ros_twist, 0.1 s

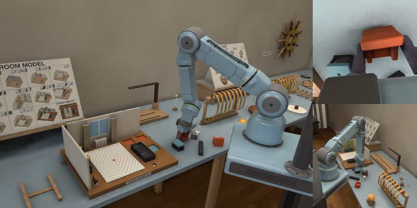R 435 -93 2, 23 -12 -97, -48 -88 0, 55. Base. Camera 176 1079 702, 30 -87 -40, -93 -35 7

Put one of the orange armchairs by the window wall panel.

twist: {linear: {x: -0.004, y: 0.001, z: 0.002}, angular: {x: 0.00, y: 0.00, z: 0.00}}
gripper: {position: 0.015}
cmd_vel: {linear: {x: 0.000, y: 0.000}, angular: {z: 0.00}}
